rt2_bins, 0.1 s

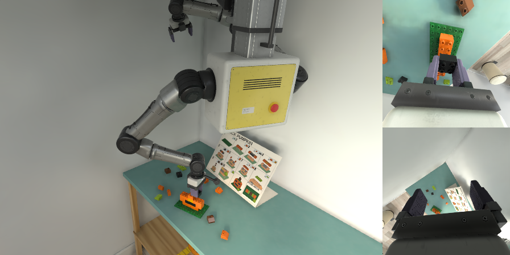R 548 118 806, 45 -27 -85, -2 -95 30, 94. L 75 174 117, -1 0 -100, -65 76 0, 31. Base. Camera -818 513 947, 85 -29 -44, -31 -95 2

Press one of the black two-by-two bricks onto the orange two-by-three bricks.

0 128 128 128 128 128 128 0 139 136 129 129 128 129 255 128 128 128
